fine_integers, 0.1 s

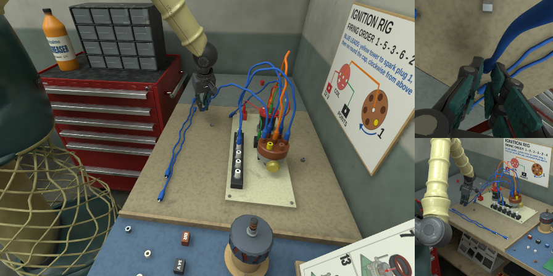R 766 -94 75, 3 28 -96, -100 6 -1, 14. Base. Camera 507 -868 520, 27 74 -61, 94 -35 -1
76554,-9383,7467,-19964,21228,2744,1351,0,0,0

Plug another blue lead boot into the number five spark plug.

76106,-12024,9585,-21894,20326,2287,7,0,0,2
